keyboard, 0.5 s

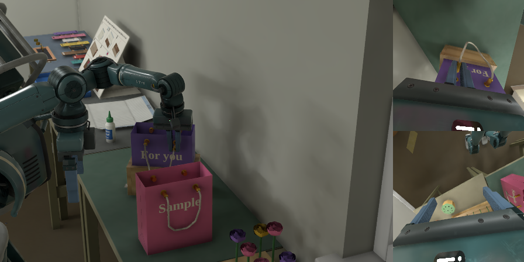R -246 625 1162, 0 100 0, -9 0 100, 110. L -69 831 1764, 2 99 14, -99 0 11, 10. Base. Camera 1884, 0 40 91, 100 0 0

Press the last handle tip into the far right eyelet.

L> d2 w11 x10
